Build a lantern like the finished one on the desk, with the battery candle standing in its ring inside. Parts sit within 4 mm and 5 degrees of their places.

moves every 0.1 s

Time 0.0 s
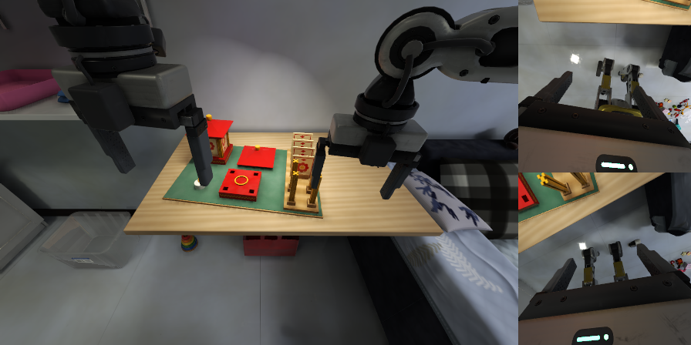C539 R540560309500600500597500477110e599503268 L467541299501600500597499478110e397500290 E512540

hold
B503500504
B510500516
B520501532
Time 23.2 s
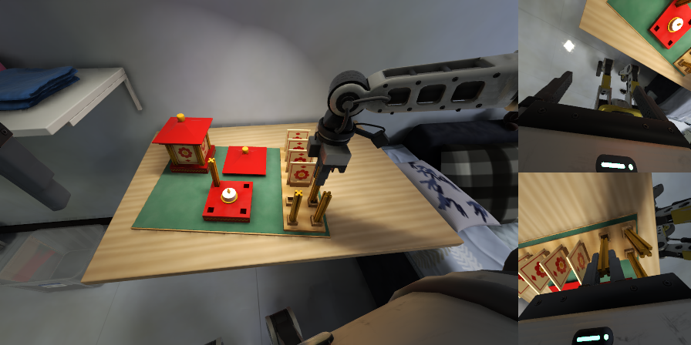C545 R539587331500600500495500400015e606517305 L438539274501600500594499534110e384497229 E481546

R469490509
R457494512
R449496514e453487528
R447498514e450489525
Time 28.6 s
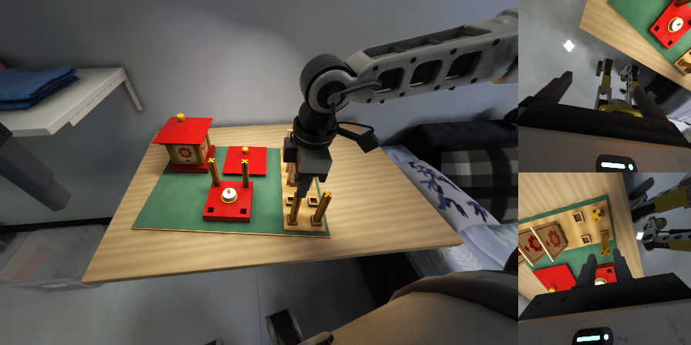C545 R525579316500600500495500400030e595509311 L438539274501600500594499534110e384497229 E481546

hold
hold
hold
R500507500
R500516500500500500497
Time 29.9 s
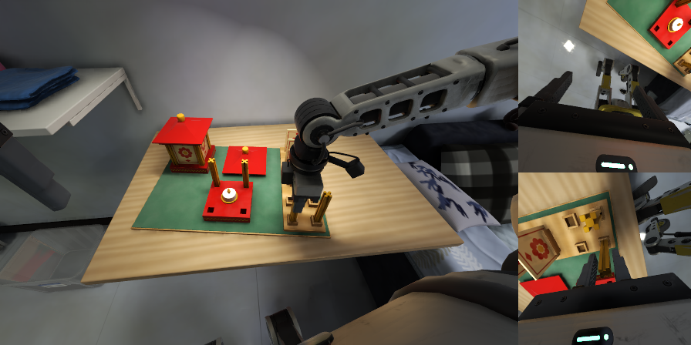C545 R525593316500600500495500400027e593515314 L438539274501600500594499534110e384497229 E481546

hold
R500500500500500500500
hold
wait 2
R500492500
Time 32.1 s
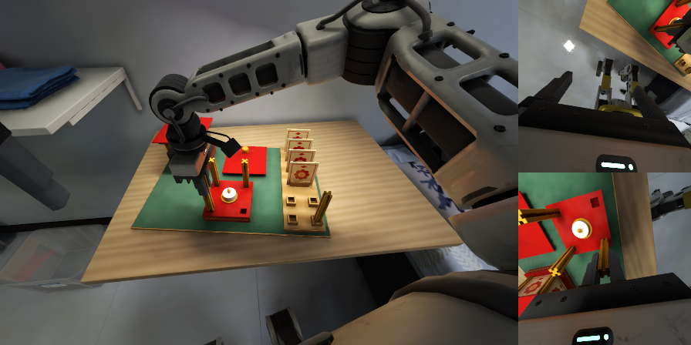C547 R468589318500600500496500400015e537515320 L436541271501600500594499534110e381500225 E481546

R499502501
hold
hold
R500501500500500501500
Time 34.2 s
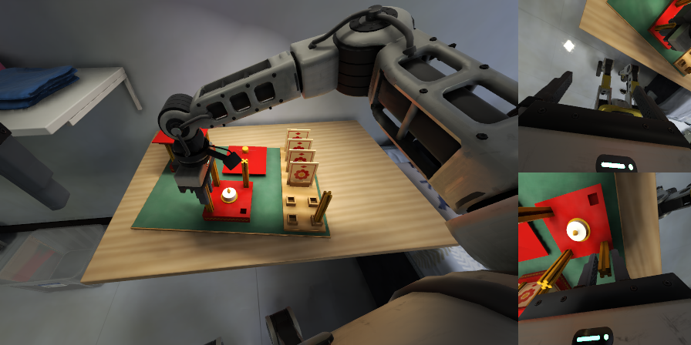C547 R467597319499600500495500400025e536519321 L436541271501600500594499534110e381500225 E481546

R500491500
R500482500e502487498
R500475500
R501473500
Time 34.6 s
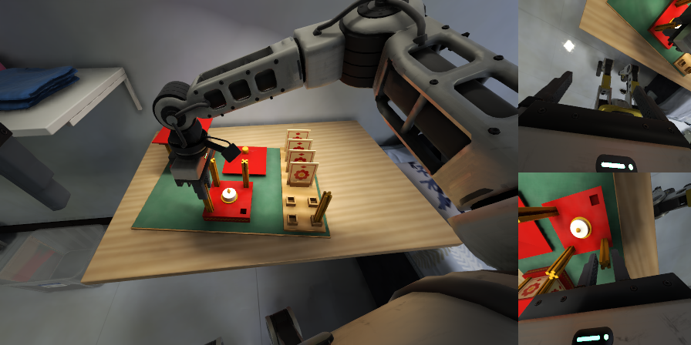C545 R470588322499600500495500400025e540513323 L438539274501600500594499534110e384497229 E481546

R507478499
R515486498
R529492497
R541495496500500500503
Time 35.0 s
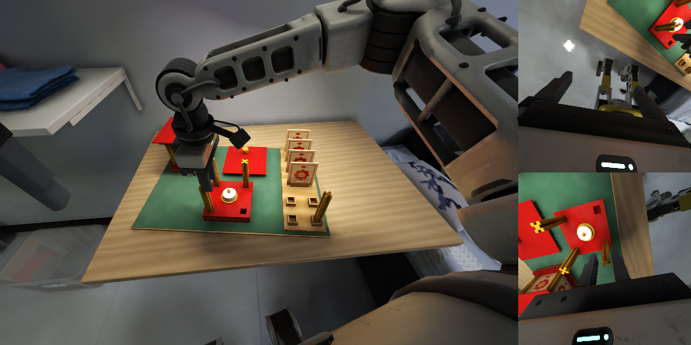C545 R476581321499600500495500400025e547508323 L438539274501600500594499534110e384497229 E481546

R549496495
R551497495
R552498495
R552499495e550498488
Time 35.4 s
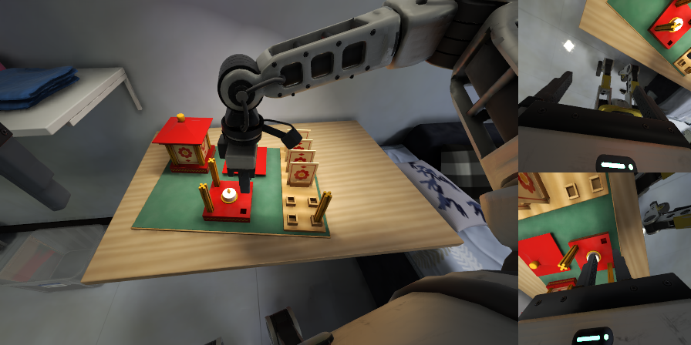C545 R498579319499600500495500400028e569507322 L438539274501600500594499534110e384497229 E481546

R552499495
R552499495500500499500
R552499495500500499503
R551500495
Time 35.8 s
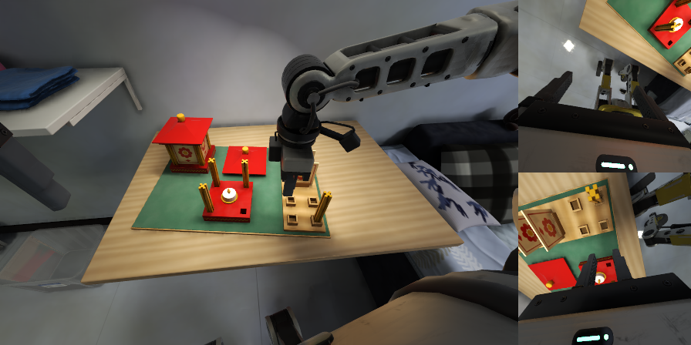C545 R521579317499600500495500400031e592509313 L438539274501600500594499534110e384497229 E481546

R546500495
R539500496
R530500497
R522500498
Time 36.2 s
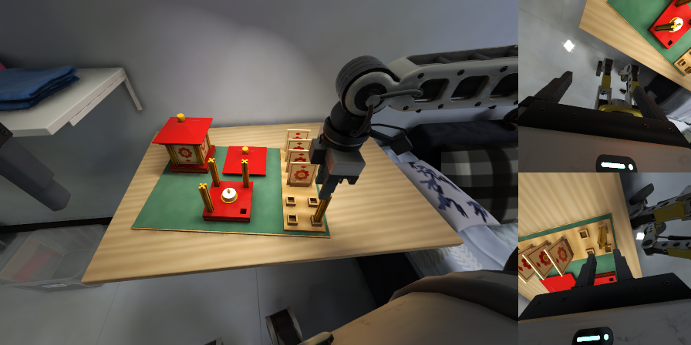C545 R538579315499600500495500400031e609516301 L438539274501600500594499534110e384497229 E481546

R513500499
hold
hold
hold
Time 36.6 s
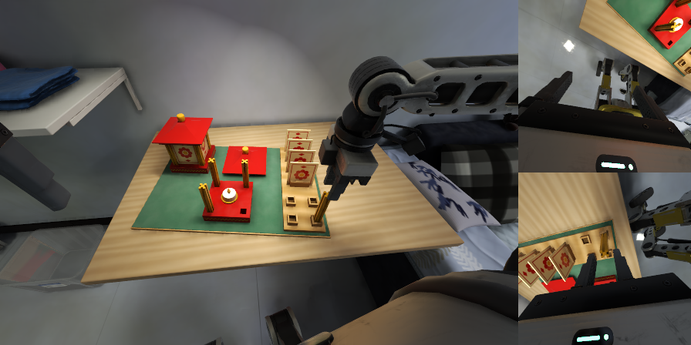C545 R541579315499600500495500400031e612518299 L438539274501600500594499534110e384497229 E481546

hold
R500507501500500499497
R500516501e498499503
R500525501
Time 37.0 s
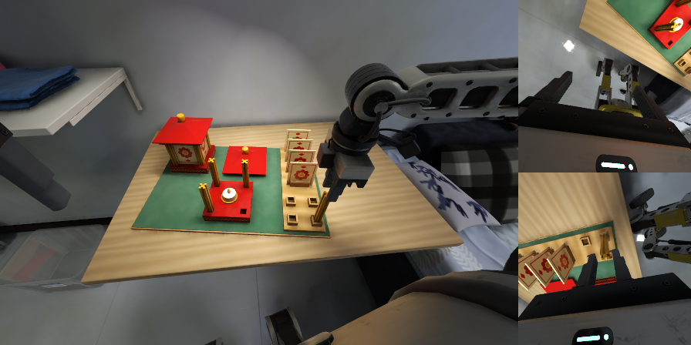C545 R541582315500600500495500400028e611518300 L438539274501600500594499534110e384497229 E481546

R499528500
R500525499
R500517500
R500508500
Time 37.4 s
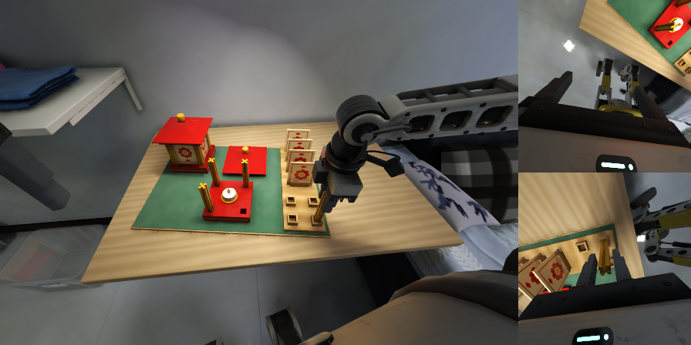C545 R541592315500600500495500400028e610520301 L438538274501600500594499534110e384497229 E481546

R500503500
hold
R500500500500500500471
hold
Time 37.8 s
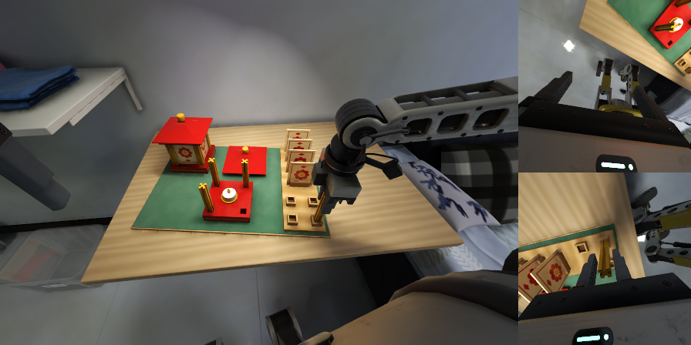C545 R541593315500600500495500400020e610520302 L438539274501600500594499534110e384497229 E481546

hold
hold
hold
hold
R500492500
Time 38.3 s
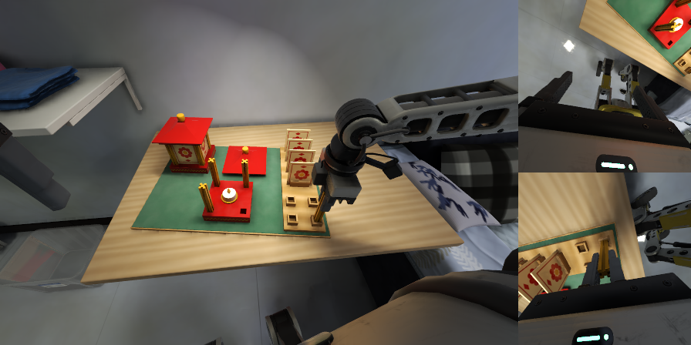C545 R541593315500600500495500400015e610520302 L438539274501600500594499534110e384497229 E481546

R499484500
R492483501
R483486502
R469490504
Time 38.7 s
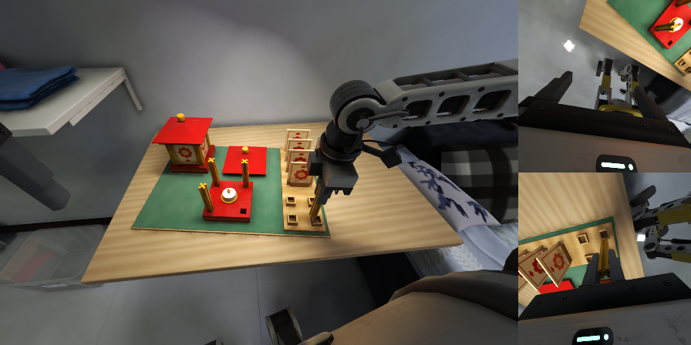C545 R536586316500600500495500400015e607517304 L438539274501600500594499534110e384497229 E481546

R457493505e458480531
R450496506e449481532
R447498507e448486528
R447500506e447493524
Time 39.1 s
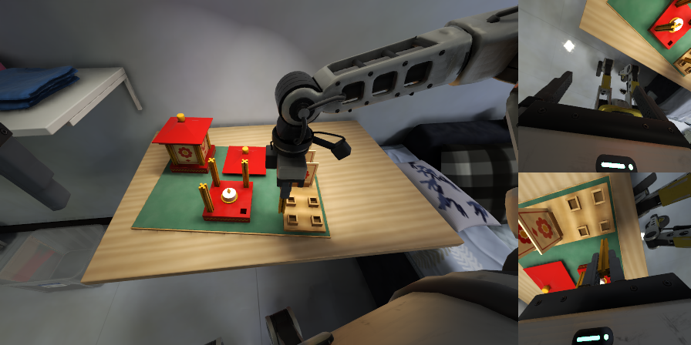C545 R514584319501600500495500400015e586510317 L439539274501600500594500534110e384497229 E481546

R448501506e448497519
R452503505e453499514
R459505505500500501500e460502509
R472506504
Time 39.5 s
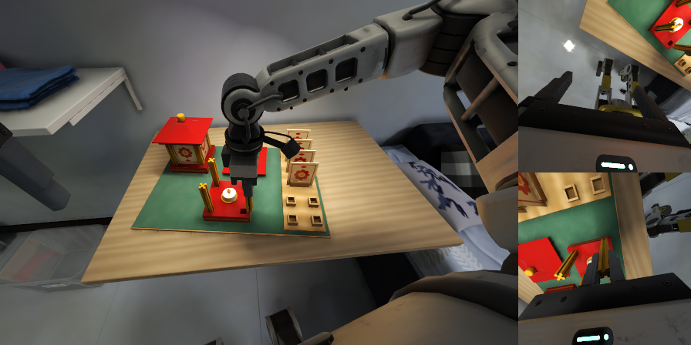C545 R497586320501600500495500400015e565510323 L438539274501600500594499534110e384497229 E481546

R484507502
R493505501
hold
hold
hold
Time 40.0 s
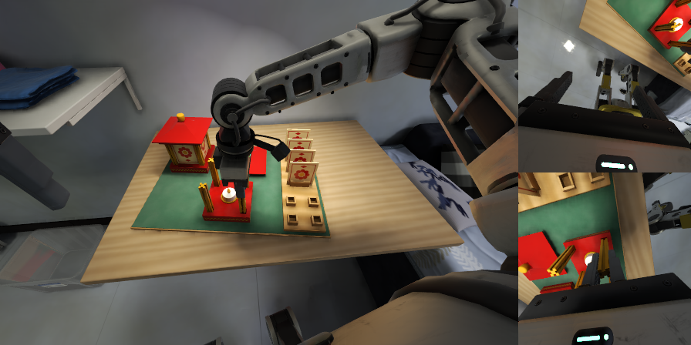C547 R489590318500600500495500400015e558514321 L436541271501600500594499534110e381500225 E481546

R501501500
R501503501
R500505501
R500506500
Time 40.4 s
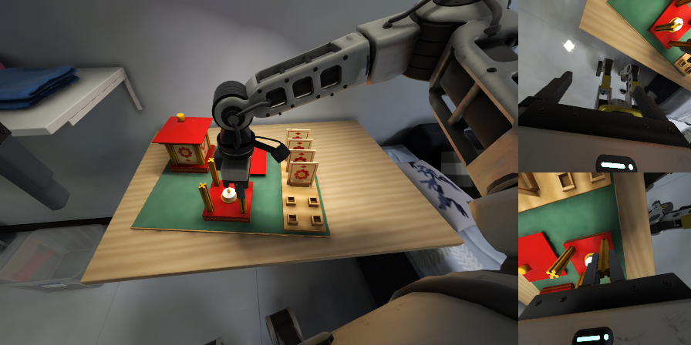C547 R490592318500600500495500400015e558514321 L436541271501600500594499534110e381500225 E481546

R500508500
R500510500
R500510500
R500509500
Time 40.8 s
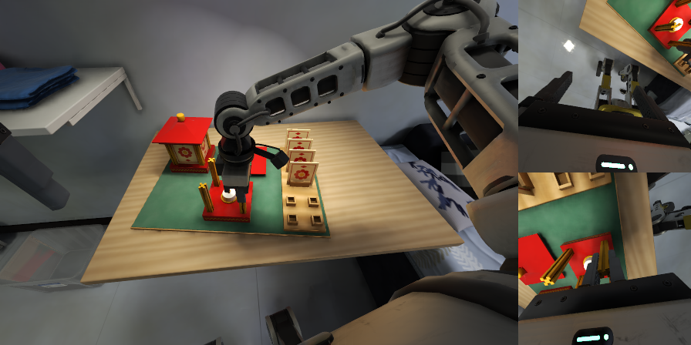C547 R490596318500600500495500400015e558516321 L436541271501600500594499534110e381500225 E481546

R500506500
R500504500
hold
hold
R500501499500500500510
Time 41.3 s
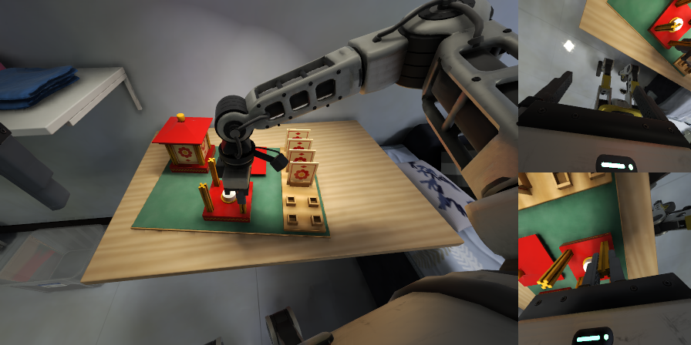C547 R490597318500600500495500400015e557517322 L436541271501600500594499534110e381500225 E481546

hold
hold
hold
R500498500
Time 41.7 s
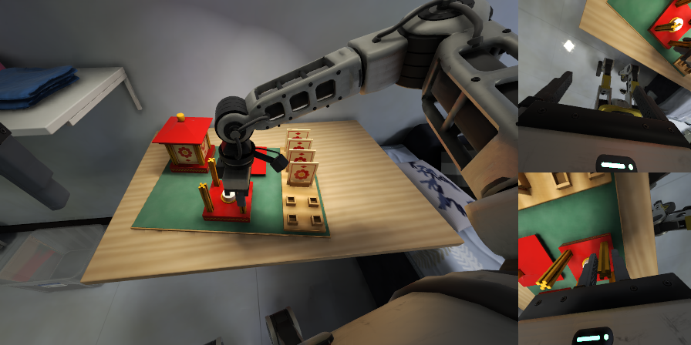C547 R490597318500600500495500400025e557517322 L436541271501600500594499534110e381500225 E481546

R500489500
R500479501
R500473501
R501472502
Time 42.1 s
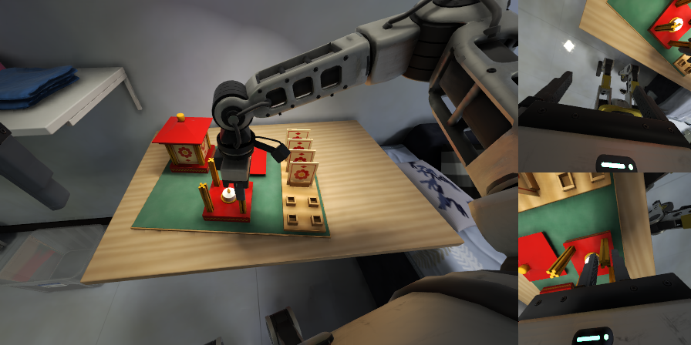C547 R490590318500600500495500400025e559514321 L436541271501600500594499534110e381500225 E481546

R506477509
R513485519
R521492532e521498496
R528496542
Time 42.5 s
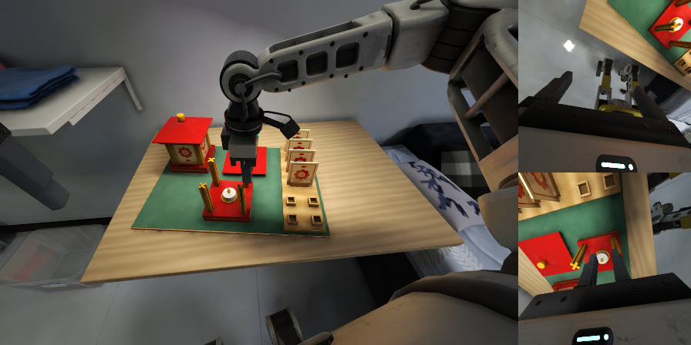C547 R495583326500600500495500400025e565511319 L436541271501600500594499534110e381500225 E481546

R531497547
R531499547
R531500547
R531501548500500500497
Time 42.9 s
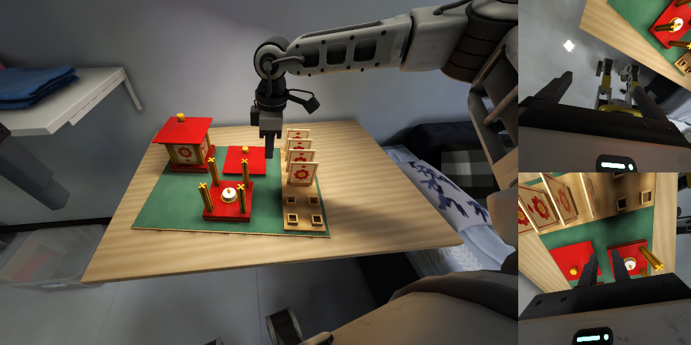C547 R506582344500600500495500400025e573515318 L436541271501600500594499534110e381500225 E481546

R531502548
R531503547
R531505547e496506503
R530507547
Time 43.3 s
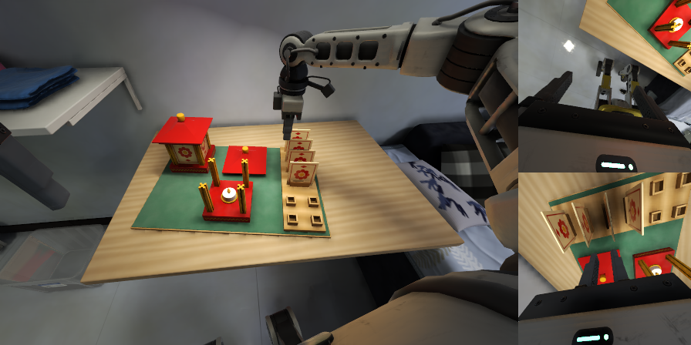C547 R522583367499600499495499400022e574518318 L436541271501600500594499534110e381500225 E481546

R528508544
R525509539
R519508530
R512507519
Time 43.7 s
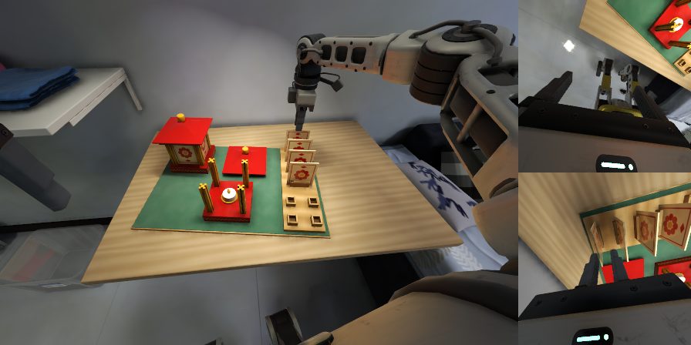C545 R534584386499600499495499400022e570521325 L438539274501600500594499534110e384497229 E481546

R505504509
R501501503
hold
hold
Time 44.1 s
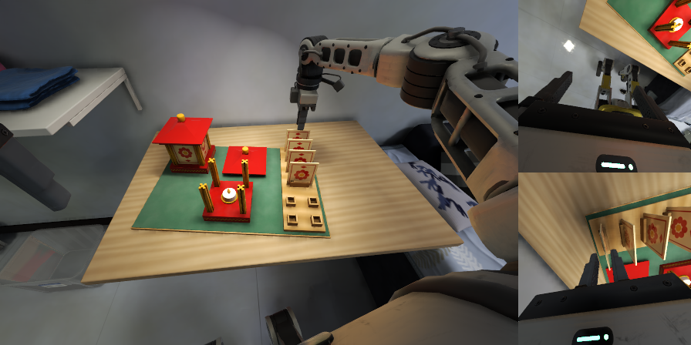C545 R537585389500600499495499400022e569522325 L438539274501600500594499534110e384497229 E481546

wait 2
R499500500
hold
R499500500
hold
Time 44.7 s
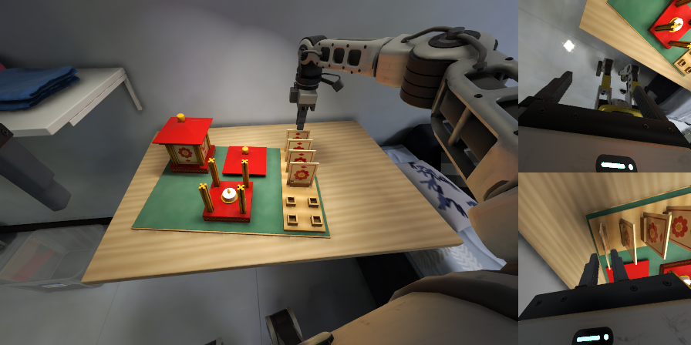C545 R536585389500600500495500400022e568522325 L438539274501600500594499534110e384497229 E481546

hold
R499506500500500499497
R499513500500500499495
R499521500
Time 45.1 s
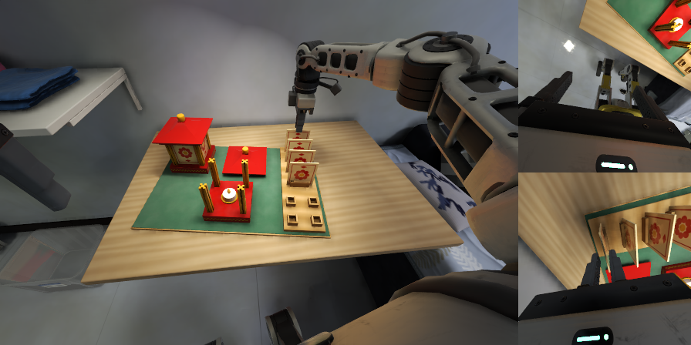C545 R536589389501600500495500400017e568523325 L438539274501600500594499534110e384497229 E481546

R500524500
R500520500
R500514501
R500507500
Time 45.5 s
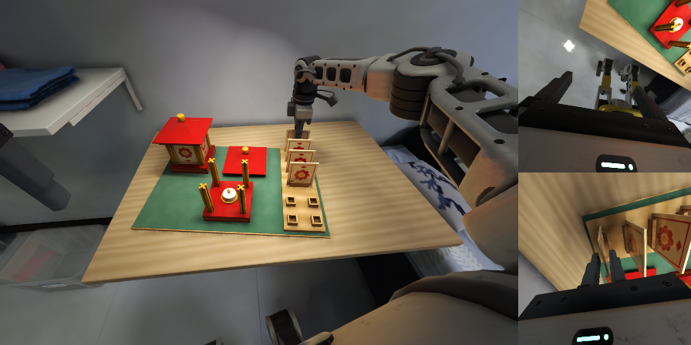C545 R536597389501600500495500400017e567528326 L438539274501600500594499534110e384497229 E481546

hold
R500500500
R500500500500499500482
hold
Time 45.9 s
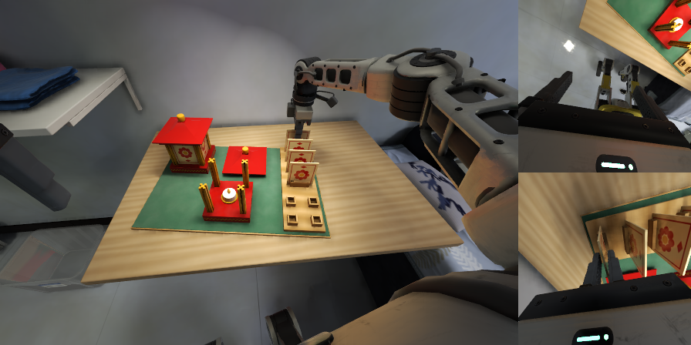C545 R536597389501600500496500400013e567528326 L438539274501600500594499534110e384497229 E481546

hold
hold
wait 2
R500491500
R500481500
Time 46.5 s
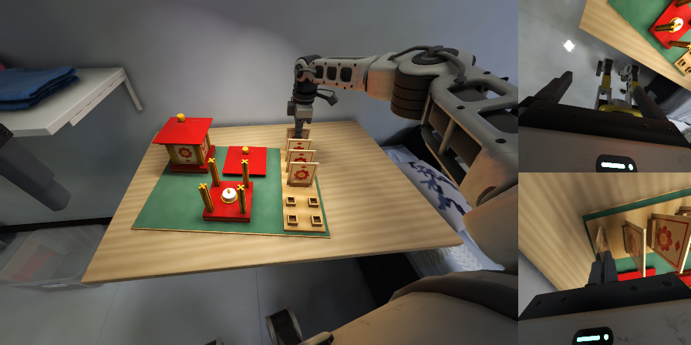C545 R536594389501600500496500400002e567527326 L438539274501600500594499534110e384497228 E481546

R498474498
R494471495
R487465489
R480461484
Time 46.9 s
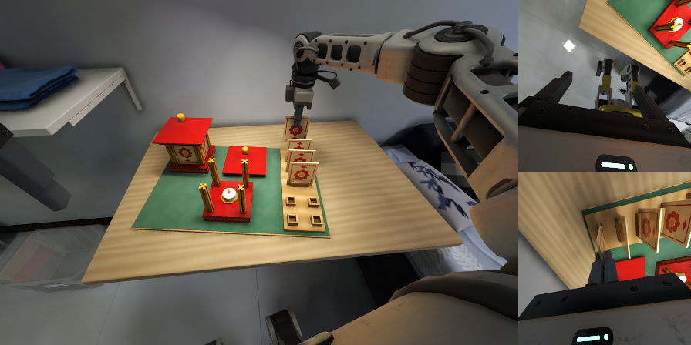C545 R532581386500600500496500400002e569521325 L438539274501600500594499534110e384497229 E481546

R474462479
R471465476e499477495
R468471473e496479496
R465477471e493483497
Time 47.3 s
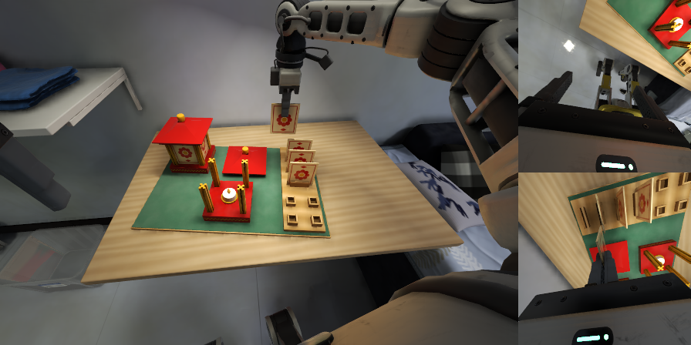C545 R519567375501600500496500400002e569511323 L438539274501600500594499534110e384497229 E481546

R462484469
R461489468
R460494468
R460497468
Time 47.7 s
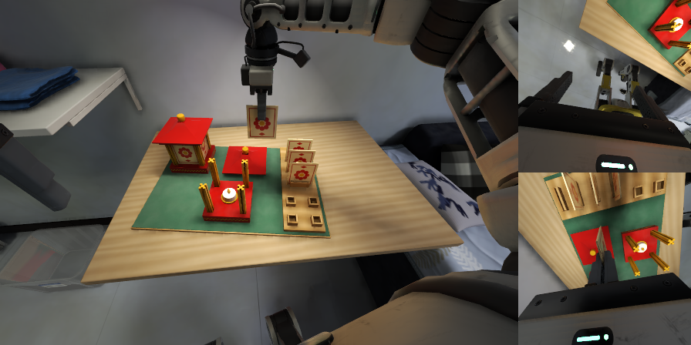C545 R502562361501600500496500400002e563507323 L438539274501600500594499534110e384497229 E481546

R460500467
R461502468
R464504471
R470506475e479495498
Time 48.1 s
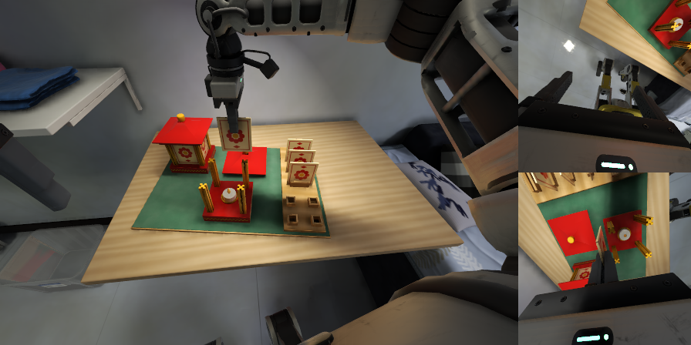C545 R486564348501600500496500400002e554505323 L438539274501600500594499534110e384497229 E481546

R479507483e485497498
R488507490
R495505496500501500500
hold
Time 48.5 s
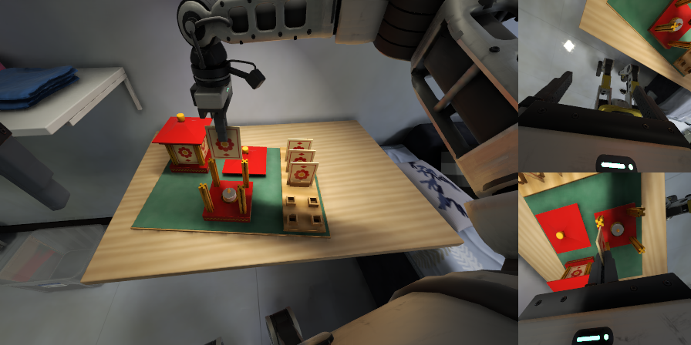C545 R481566344501600500495500400002e549504322 L438538274501600500594499534110e384497229 E481546

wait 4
R501500501
hold
hold
hold
R500502500
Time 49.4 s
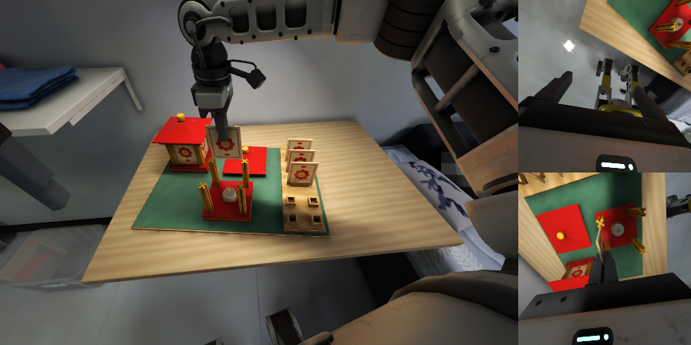C545 R481566344501600500495500400002e549504322 L438538274501600500594499534110e384497229 E481546

R500503500
R500504500
R500505500
R500509499
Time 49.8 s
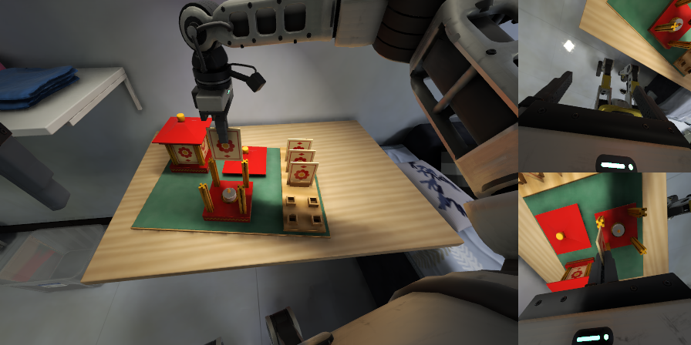C545 R481567344501600500495500400002e549505323 L438538274501600500594499534110e384497229 E481546

R500512499
R500518500
R500523501
R500527500
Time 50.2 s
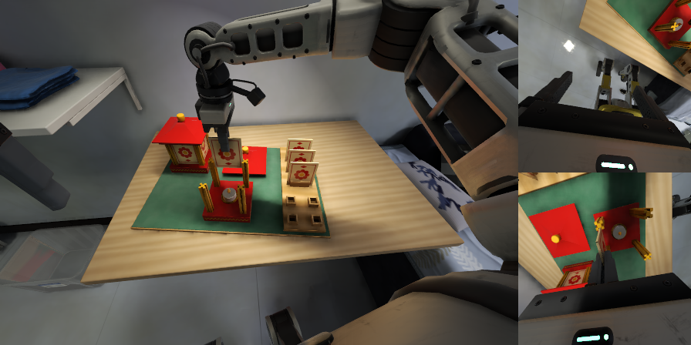C545 R481575344501600500495500400002e549509324 L438538274501600500594499534110e384497229 E481546

R500529500
R500528500
R500526500500500501500
R500522500
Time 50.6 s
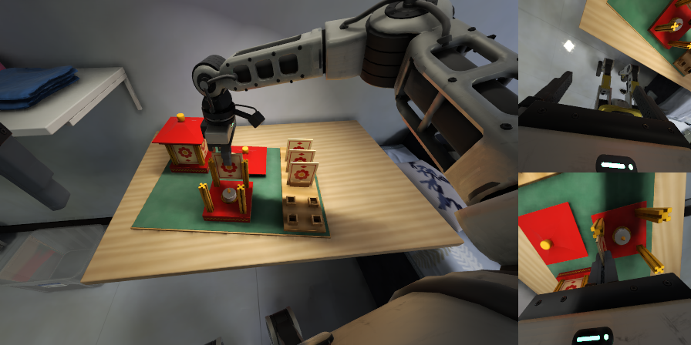C545 R481587344500600500495500400002e549515325 L438538274501600500594499534110e384497229 E481546

R500517500
R500512500
R500507500
hold
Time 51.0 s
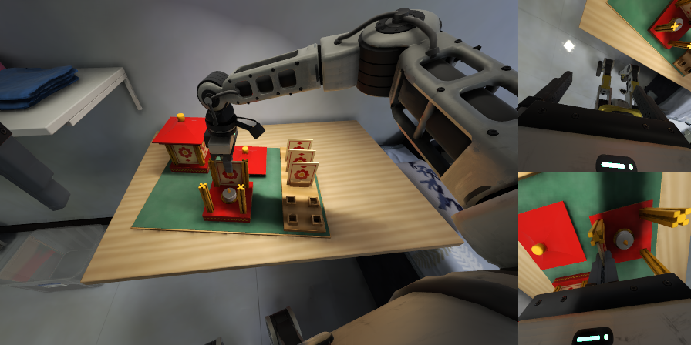C545 R482593344500600500495500400002e548518326 L439538274501600500594499534110e384497229 E481546

hold
hold
hold
R500501500500500500515
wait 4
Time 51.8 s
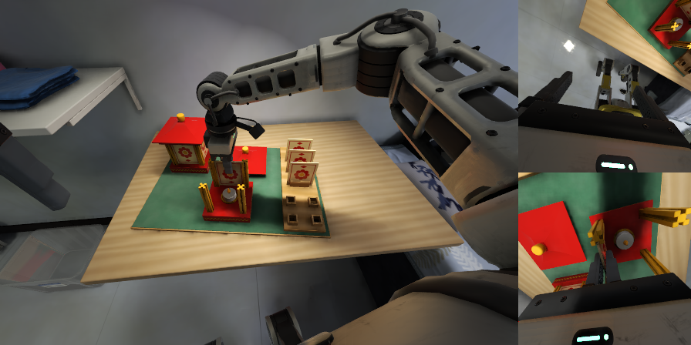C545 R482593344501600500495500400017e548518326 L438538274501600500594499534110e384497229 E481546

hold
R500494500
R499484500
R500476500
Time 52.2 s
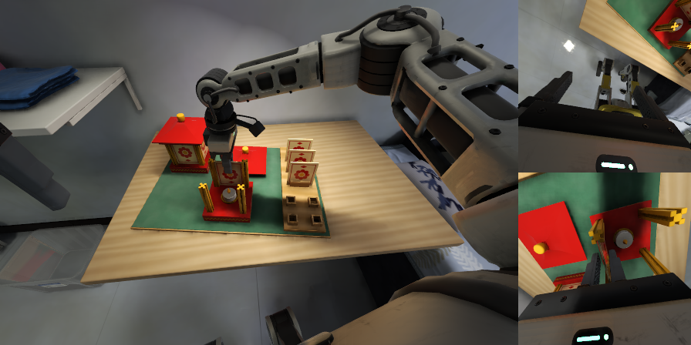C545 R481590344500600500495500400017e548516325 L438538274501600500594499534110e384497229 E481546

R502472501
R512477507
R526485515
R539494522e530496499
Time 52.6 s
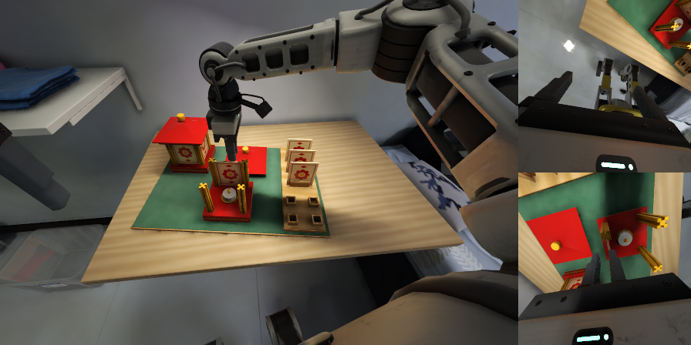C545 R487580347500600500495500400017e554512325 L439538274501600500594499534110e384497229 E481546

R546500527e534499498
R549504528500500500503e534503497
R550506529
R549505529
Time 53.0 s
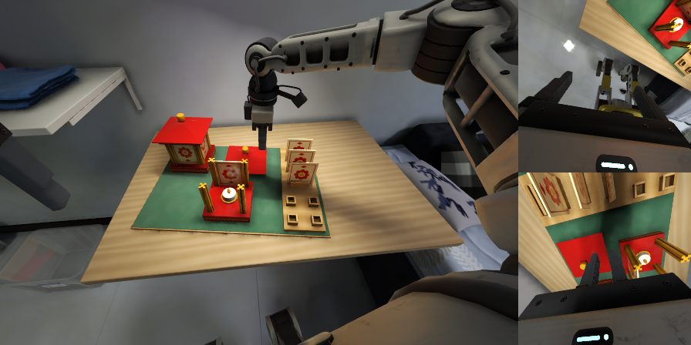C547 R505584356500600500495500400020e566516320 L436541271501600500594499534110e381500225 E481546

R549506528
R547507527
R544506525
R536504521
